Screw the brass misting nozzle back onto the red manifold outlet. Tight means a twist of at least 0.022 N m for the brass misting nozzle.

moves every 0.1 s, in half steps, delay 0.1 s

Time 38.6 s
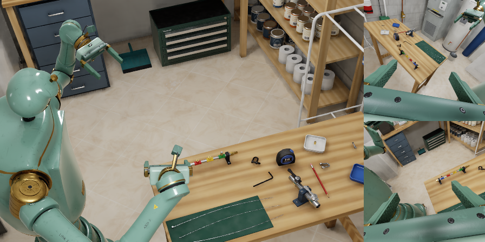C544 R467769479487552585599513507110e424778398 L413759593569546444438497421110e347800640

B500519480
B500522476
B499525473
L498500502 B499529470
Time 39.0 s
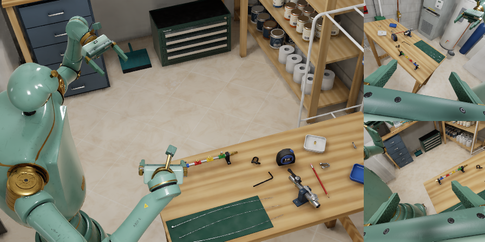C544 R464769480492552585599513501110e416778402 L417759597565546440433497425110e354800647

B500533466
B500535463
B500538460
B500541457
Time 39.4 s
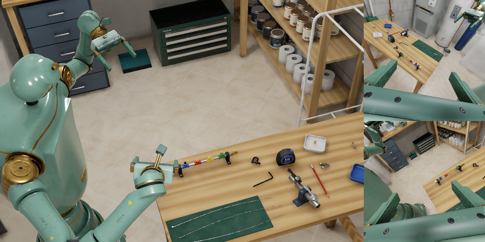C544 R459769482501552586599513491110e404778408 L424760603559546433426497433110e366800659

B500543454
B500546451
B500548449
B500550447
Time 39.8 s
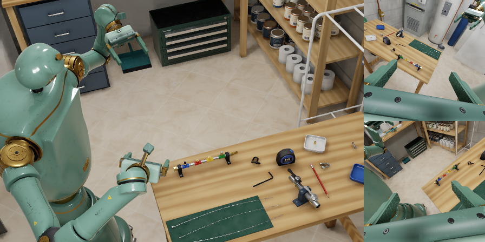C544 R452769485513552585596513477110e388778419 L435759610549546426417497444110e384800672

B500552445
B501554443
B501556442
B501557440
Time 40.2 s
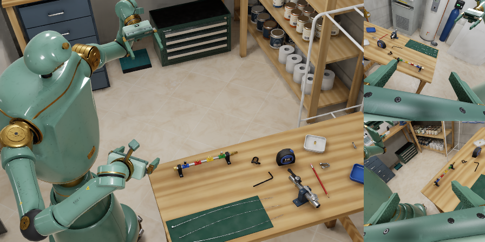C544 R445769490527552581591513462110e371778435 L449759616536546419409497458110e409800686

B501558438
B501559438
B500560437
B501560437
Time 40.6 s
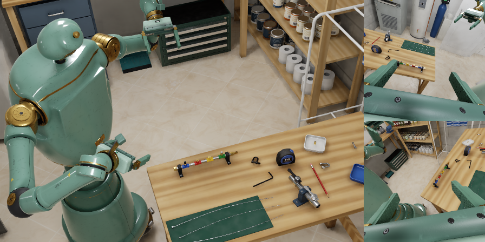C544 R438769496541552575583513446110e356778456 L465759620521546414403497475110e438800695

B501560436
B501560436
B501560436
B501560437
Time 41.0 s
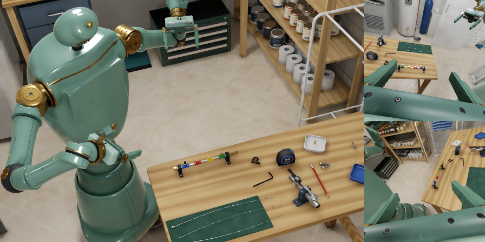C544 R433769504555552566571513431110e345778480 L482759620504546411400497494110e470800700

B501560437
B501559438
B501557439
B500556441
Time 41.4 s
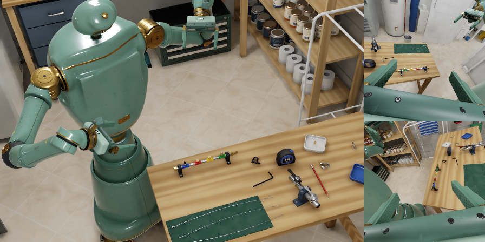C544 R429769513566552555557513419110e338778506 L499760618487546412401497513110e502800698

B500555442
B501553444
B501552446
B500550448
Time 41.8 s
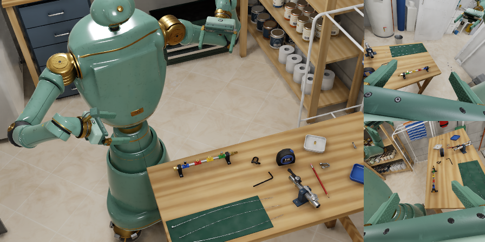C544 R427768522574552543542513410110e336778530 L514759613473546415404497529110e531800691

B500547450
B500544453
B500542455
B500540458
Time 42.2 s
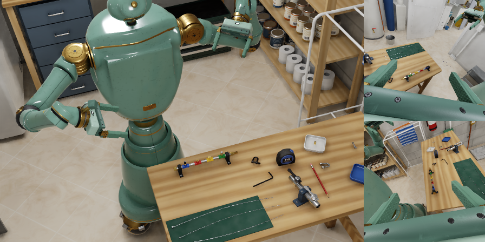C544 R427769529580552531529513405110e338778551 L526759607461546420410497543110e555800682

B500537461
B499534464
B499531468
B500528471
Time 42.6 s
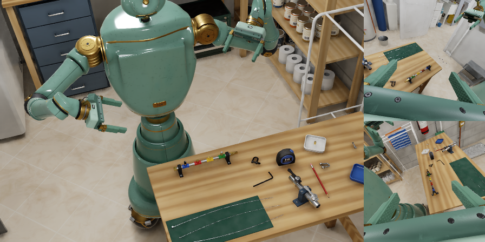C544 R427769535583552522518513402110e341778568 L534760601452546425415497553110e572800671

B500524474
B500521478
B499517482
B499514485
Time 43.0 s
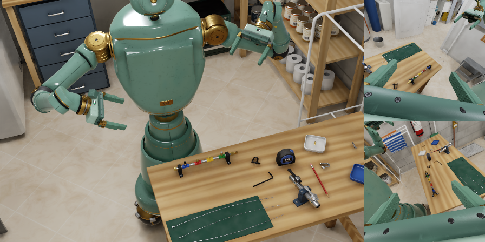C544 R428769538584552516511513401110e345778578 L540760596447546429419497559110e583800663

B500510489
B500507493
hold
hold
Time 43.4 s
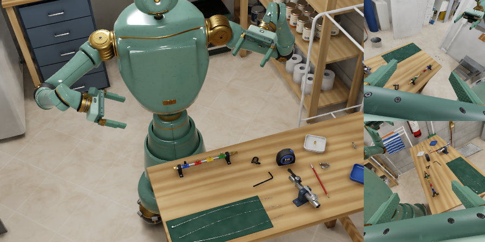C544 R428769540585552514508513401110e347778583 L542760594444546431421497561110e588800660

hold
hold
hold
hold
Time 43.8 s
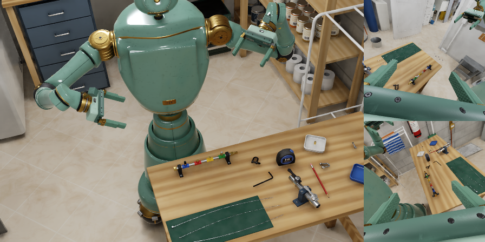C544 R428769540585552514508513401110e347778583 L541760595445546431421497561110e588800660

hold
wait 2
L496496500498502502500
L492492499496504504500
L487488495493504509500e496504500
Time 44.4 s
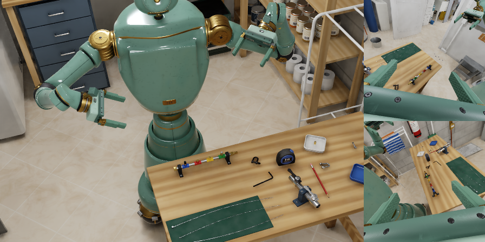C544 R428769540585552514508513401110e347778583 L541759595444545431421497562110e588800660

L483482494491506511500e498506502
L481476494489508515500e496508500
L477470494488510519500e496510498
L475464494484510524500e494514499
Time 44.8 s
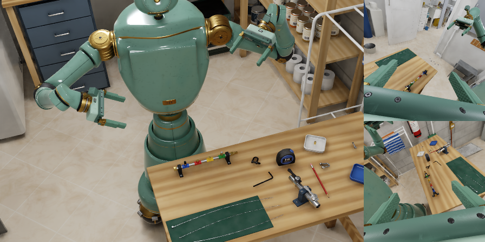C544 R428769540585552514508513401110e347778583 L538756593438537431424495565110e587801659

L474458496483512530500e490516497
L474448496483514534500e492516497
L476440498482514540500e490516497
L480434502482512546500e490520497
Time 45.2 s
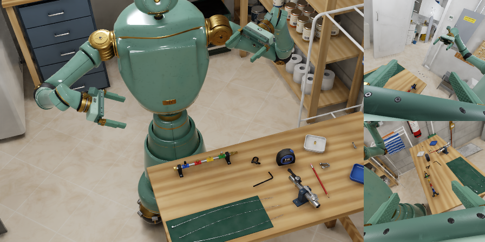C544 R428769540585552514508513401110e347778583 L532747592426515434432488573110e586803659

L488428505483514552500e487522495
L501420506483514558500e486524495
L514416505486512566500e484524496
L531416505488512569500e486524497
